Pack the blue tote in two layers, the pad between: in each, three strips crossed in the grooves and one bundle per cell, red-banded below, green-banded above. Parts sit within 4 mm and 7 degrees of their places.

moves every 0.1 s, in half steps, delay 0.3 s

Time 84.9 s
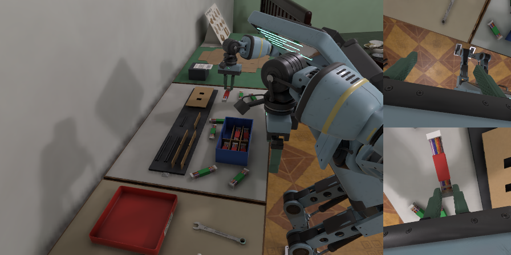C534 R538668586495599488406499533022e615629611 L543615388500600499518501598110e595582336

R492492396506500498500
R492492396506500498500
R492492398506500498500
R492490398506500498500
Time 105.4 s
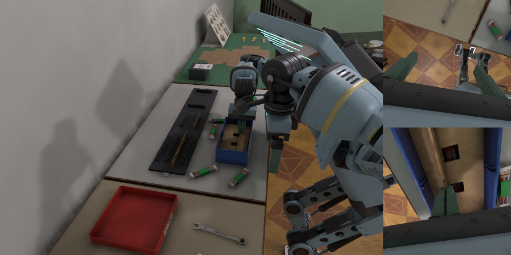C534 R543681507500600500403500525002e562634581 L543615388500600499518501598110e595582336

R500490500
R500476500
R496450498
R492422498
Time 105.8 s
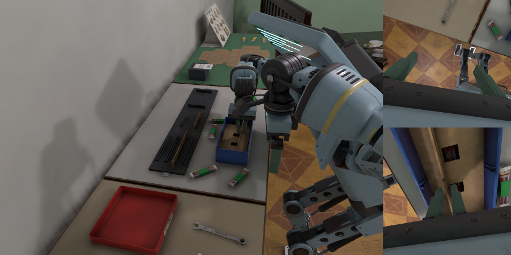C534 R543681507500600500403500525016e562634581 L543615388500600499518501598110e595582336

R466424497
R428460493
R398496492500500500517
R388518492e473502460
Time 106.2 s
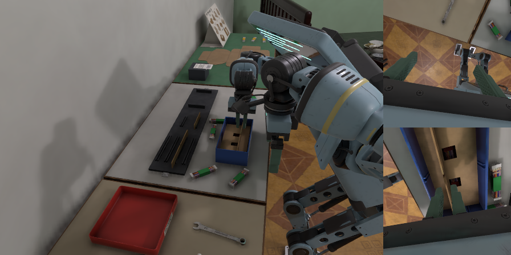C534 R542670507500600500403500525016e561629580 L543615388500600499518501598110e595582336

R388528490
R388528490
R386530490
R386530490
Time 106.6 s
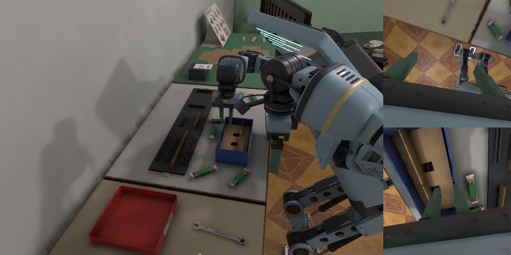C534 R523666505500600500403500525031e556627573 L543615388500600499518501598110e595582336

R390530492
R400528492
R412524491
R434518495
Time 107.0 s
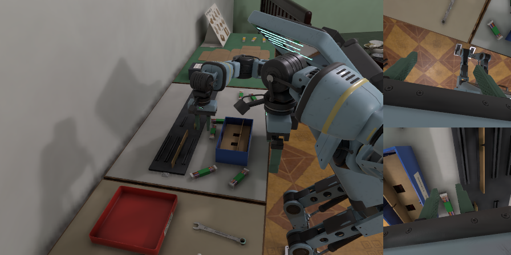C534 R499672503501600500403501525033e549628560 L543615388500600499518501598110e595582336

R460510499
R480506500502500502500
hold
hold
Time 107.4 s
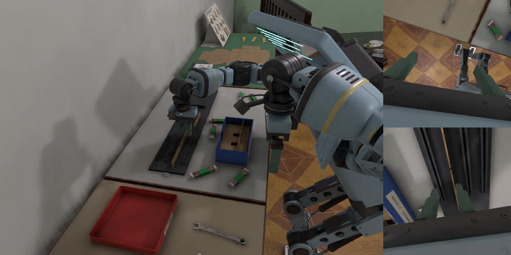C534 R481677501501600499403501525033e545629544 L543615388500600499518501598110e595582336

R500500500
R500504500500500500483
R500516500
R500530500
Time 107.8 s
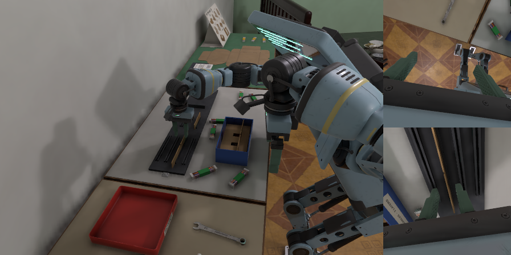C534 R479677501500600500403500525033e544629541 L543615388500600499518501598110e595582336

R500540500
R500542500
R502534500
R500520500
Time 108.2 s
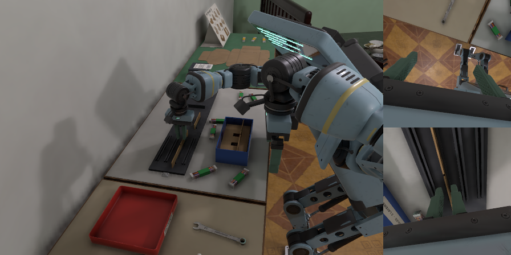C534 R479682501500600500403500525016e544630541 L543615388500600499518501598110e595582336

R500508500
hold
R500500500500500500484
hold
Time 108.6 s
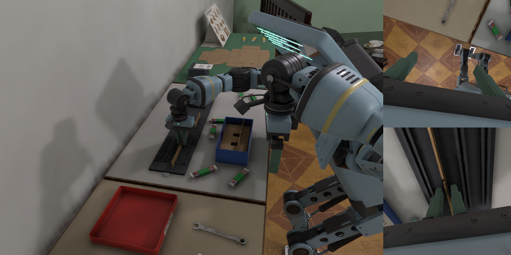C534 R479688501500600500403500525016e544634541 L543615388500600499518501598110e595582336

hold
hold
hold
hold
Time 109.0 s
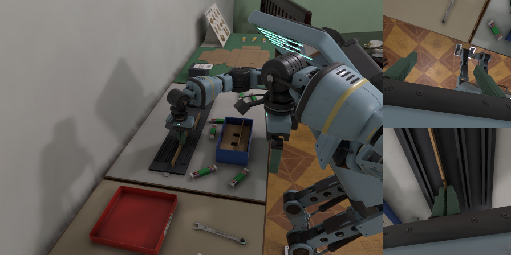C534 R479688501500600500403500525002e544634541 L543615388500600499518501598110e595582336

R500488500
R500472500
R502446500
R510430502
R538436505
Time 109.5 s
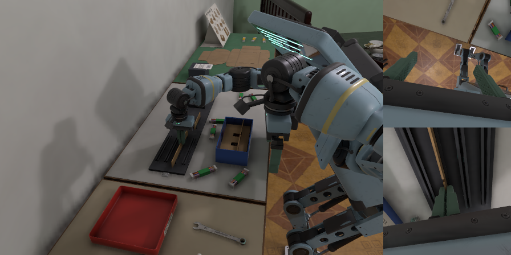C534 R479686501500600500403500525002e544634541 L543615388500600499518501598110e595582336

R568454511
R590474517
R600484516
R602492514
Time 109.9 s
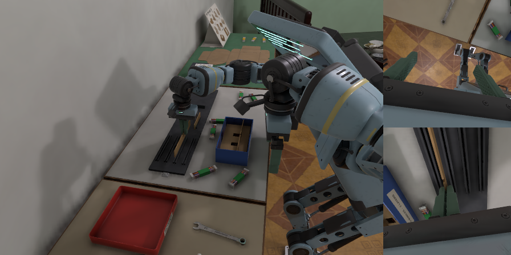C534 R484673502500600500403499525002e545628546 L543615388500600499518501598110e595582336

R600492514
R600492516
R600492516e533494556
R596494515
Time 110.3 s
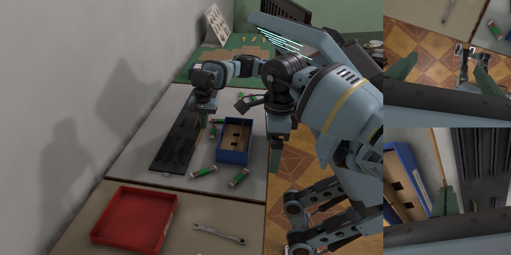C534 R505670505499600501403499525002e551628563 L543615388500600500518501598110e595582336

R586494513
R564496509
R542498505
R518498502
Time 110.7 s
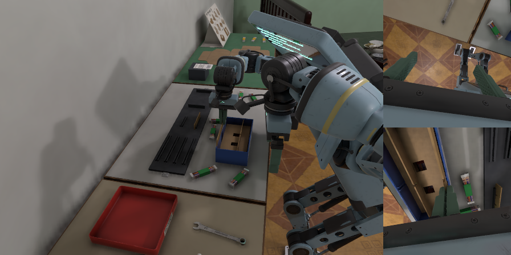C534 R523668508499600501403499525002e558627576 L543615388500600499518501598110e595582336

hold
R500500500
hold
R500504500
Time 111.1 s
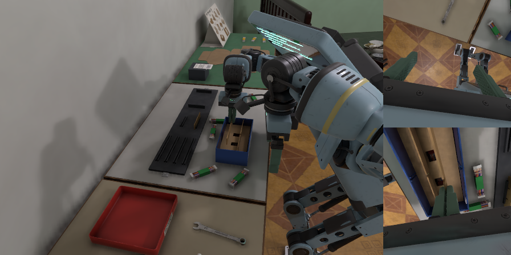C534 R533667510500600501403500525002e561627580 L543615388500600499518501598110e595582336

R500514500
R500524500
R500528500
R500530500
R500534500
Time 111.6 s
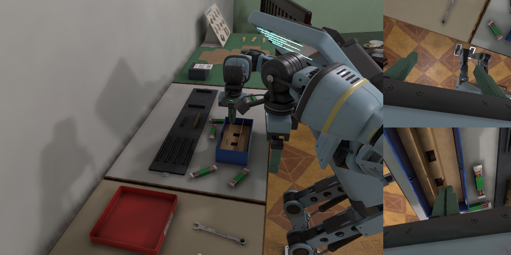C534 R533669510500600501403500525002e561628580 L543615388500600499518501598110e595582336

R500536500
R500534500
R500526500
hold
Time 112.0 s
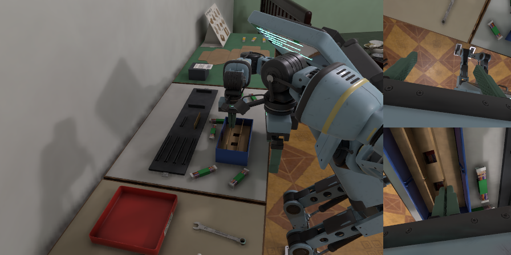C534 R533675510500600501403500525002e561632580 L543615388500600499518501598110e595582336

hold
R500500500
hold
R500500500500500500514
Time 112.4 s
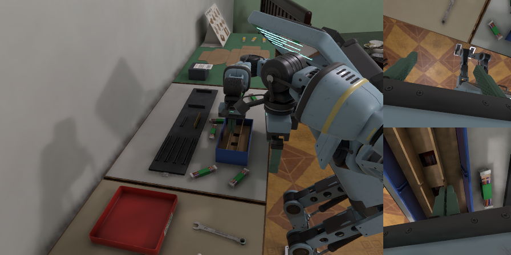C534 R533681510500600501403500525002e562635580 L543615388500600499518501598110e595582336

hold
hold
hold
R500498500
R500488500
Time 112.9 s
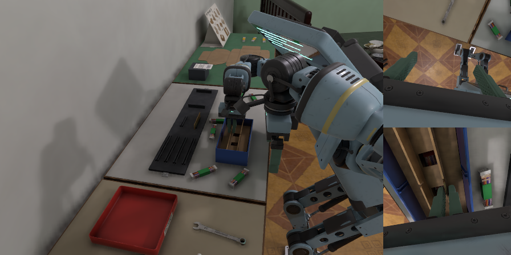C534 R533681510500600501403500525015e562635580 L543615388500600499518501598110e595582336

R500472500
R500446500
R494428504
R474438524
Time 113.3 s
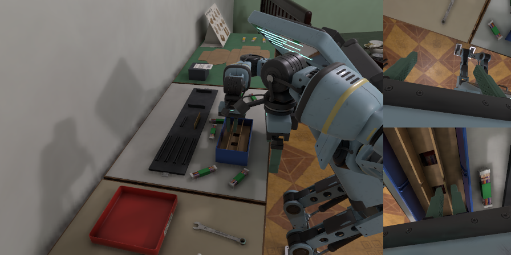C534 R533679510500600501403500525016e562634580 L543615388500600499518501598110e595582336

R455462545500500500517
R441494561e516494520
R433518567e518502522
R431528571
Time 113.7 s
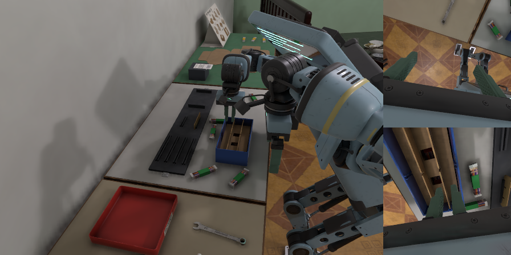C534 R530666513500600500403500525016e561628581 L543615388500600499518501598110e595582336

R431528567500500500500
R433532569
R433530567
R435528565
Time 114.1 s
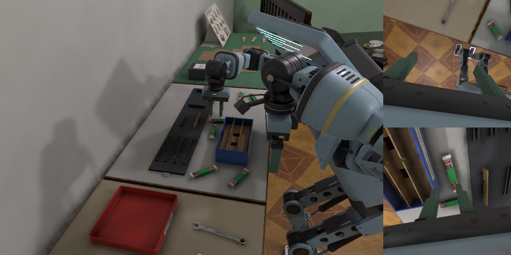C534 R515669528500600500403500525033e565628584 L543615388500600499518501598110e595582336

R441526557
R459518543
R472510526
R488504510
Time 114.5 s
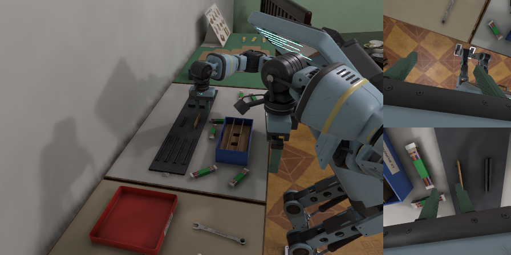C534 R501675542501600500403501525033e565631584 L543615388500600499518501598110e595582336

R496502502
hold
hold
R500512500500500500483
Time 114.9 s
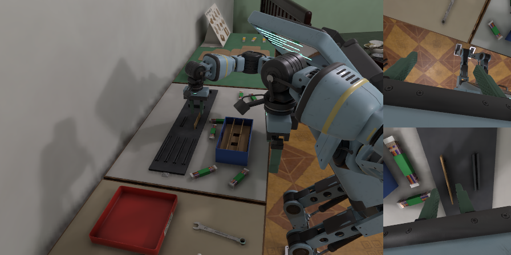C534 R496677547500600500403500525033e564632583 L543615388500600499518501598110e595582336

R500524500
R500536502
R498540502
R498534500
R500524498
